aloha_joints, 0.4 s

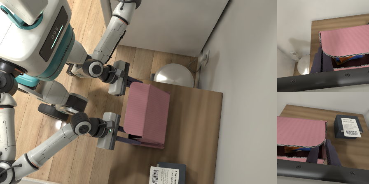R joints 77 65 -73 124 -129 65 55, 563 -240 123, 74 13 -66, 16 -99 -2, 20. L joints 99 0 -96 100 -131 101 110, 528 -36 124, 76 15 -63, 21 -98 1, 2. Torso joints 235. Base. Camera 600 -348 1262, -8 24 -97, 94 35 1
[1.721, 0.002, -1.681, 1.743, -2.280, 1.754, 1.916, 0.02, 1.352, 1.137, -1.269, 2.156, -2.247, 1.140, 0.954, 0.16, 0.235, 0.000, 0.000, 0.000]

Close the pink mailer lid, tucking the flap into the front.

[1.720, 0.005, -1.681, 1.746, -2.283, 1.753, 1.921, 0.00, 1.467, 1.172, -1.201, 2.181, -1.938, 1.342, 0.826, 0.16, 0.235, 0.000, 0.000, 0.000]
